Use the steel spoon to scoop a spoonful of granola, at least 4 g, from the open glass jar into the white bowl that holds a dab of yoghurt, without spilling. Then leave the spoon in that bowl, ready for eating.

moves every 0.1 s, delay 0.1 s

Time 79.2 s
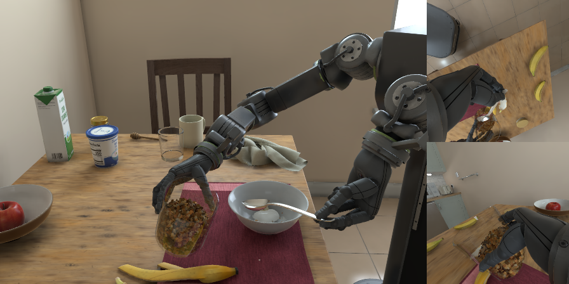C523 R485599406506559420404481479081t512487602i517589604m503588605r489587602l476579590e529590517 L538578365409528471471404498000t513465604i520458605m505455605r491464547l482465543e631517348

R526497495510491505500 L517494495
R525496495510491505500t500536503i500474503m500483500l500499500 L512496497
R526497495509491505500t500537502i500473503r501495501 L507497498499499500500
R525497495509492505500t500539502 L504498499
R524497496509492504500t500540502i500472503m501482500l500501500
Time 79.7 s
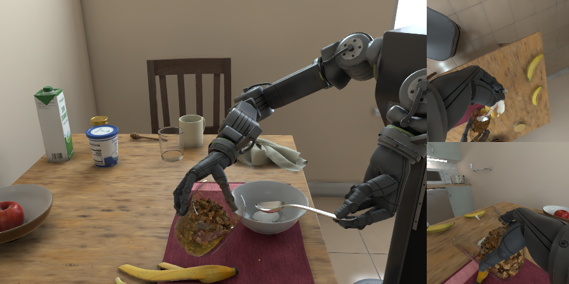C523 R496599404511570430409479464081t513487602i517589604m503588605r489587602l476578590e527586517 L543576363410529467470405499000t513465604i520458605m505455605r491464547l482465543e635515347

R520497496508493504500
R517497497506494503500t500542501i500470502m501481500r501494501
R512497498504496502500t500543501l500499501
Rt501544501i500469503l500498501
R504497500501499501500t501545500i500468502m501480500
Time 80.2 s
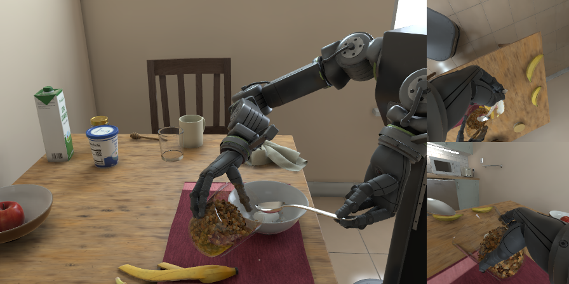C523 R503599403513577438414478455081t513487602i517589604m503588605r489587602l476579590e525585515 L543576363410529467470405500000t513465604i520458605m505455605r491464547l482465543e635515348

Rt501547500
Ri499467502l501498501
hold
hold
hold
